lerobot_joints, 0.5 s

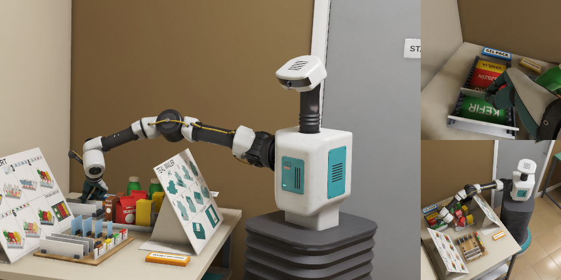R joints -54 117 43 -77 64 -42, 336 -786 906, 21 -37 -91, -90 -44 -3, 0, tips 15 38 124, 24 50 126, 6 54 125, -11 43 56, -22 42 51. Torso joints 286. Base. Camera 1471 1064 1470, -69 -71 -14, -73 69 5
{"j1.pos": -54.1, "j2.pos": 116.9, "j3.pos": 42.8, "j4.pos": -77.4, "j5.pos": 64.1, "j6.pos": -42.3, "grip.pos": 0, "thumb_x.pos": 14.9, "thumb_y.pos": 38.5, "thumb_z.pos": 124.2, "index_x.pos": 23.9, "index_y.pos": 50.2, "index_z.pos": 125.6, "middle_x.pos": 5.7, "middle_y.pos": 53.9, "middle_z.pos": 124.8, "ring_x.pos": -10.5, "ring_y.pos": 42.5, "ring_z.pos": 56.0, "little_x.pos": -22.1, "little_y.pos": 41.9, "little_z.pos": 50.9, "t1.pos": 285.6, "forward.pos": 0.0, "left.pos": 0.0, "turn_left.pos": 0.0}

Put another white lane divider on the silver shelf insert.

{"j1.pos": -54.5, "j2.pos": 116.8, "j3.pos": 42.6, "j4.pos": -77.0, "j5.pos": 63.9, "j6.pos": -42.5, "grip.pos": 0, "thumb_x.pos": 16.1, "thumb_y.pos": 41.7, "thumb_z.pos": 123.0, "index_x.pos": 23.9, "index_y.pos": 51.4, "index_z.pos": 125.9, "middle_x.pos": 5.8, "middle_y.pos": 54.1, "middle_z.pos": 124.7, "ring_x.pos": -10.7, "ring_y.pos": 42.8, "ring_z.pos": 55.8, "little_x.pos": -21.6, "little_y.pos": 41.9, "little_z.pos": 50.8, "t1.pos": 285.5, "forward.pos": 0.0, "left.pos": 0.0, "turn_left.pos": 0.0}
